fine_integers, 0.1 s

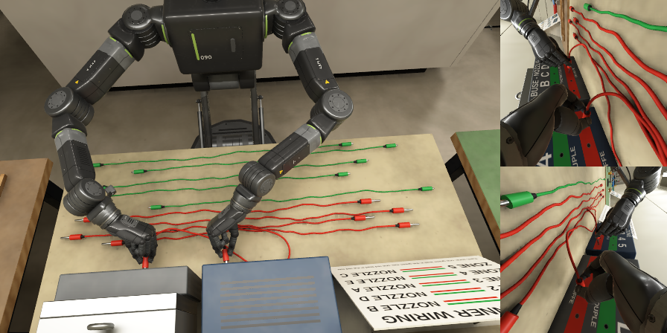R 691 -218 55, 69 2 -72, -3 100 0, 3, tips 15 34 125, 16 59 126, 6 45 62, -10 43 56, -22 42 51. L 688 -5 53, 73 6 -68, -9 100 0, 1, tips 16 -37 124, 16 -61 126, 7 -45 63, -11 -44 55, -22 -42 51. Base. Camera 881 63 887, -47 1 -88, 6 100 -2
69071,-21831,5517,-384,23814,178,319,1545,3385,12460,1556,5885,12592,620,4523,6248,-1032,4276,5567,-2190,4169,5053,68754,-526,5341,-1010,23127,395,82,1550,-3726,12450,1581,-6105,12627,675,-4512,6265,-1057,-4357,5531,-2196,-4210,5065,0,0,0

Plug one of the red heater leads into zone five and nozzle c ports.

69047,-21867,5546,-385,23808,174,0,1638,5087,11919,1831,4149,11920,615,4528,6246,-1055,4306,5553,-2136,4118,5120,68526,-568,5333,-1004,23129,394,0,1751,-5776,11649,1931,-3856,11726,675,-4512,6165,-1077,-4369,5483,-2137,-4206,5106,-7,7,0
